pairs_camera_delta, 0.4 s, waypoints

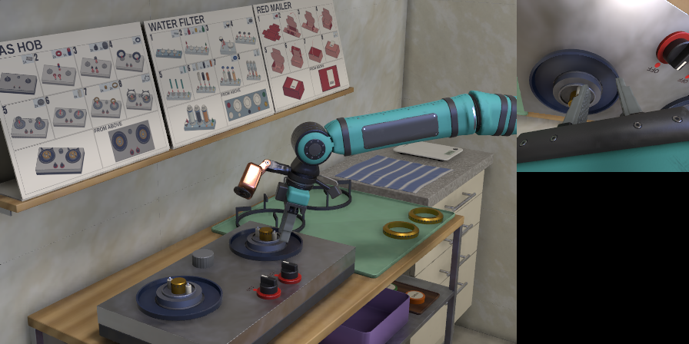R 61 141 1766, -26 92 30, 2 31 -95, 40. Camera 831, 0 -95 -31

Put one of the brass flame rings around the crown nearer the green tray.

position x=+121 y=-11 z=+119 rotation rx=+0.1 ry=+2.0 rz=-6.2
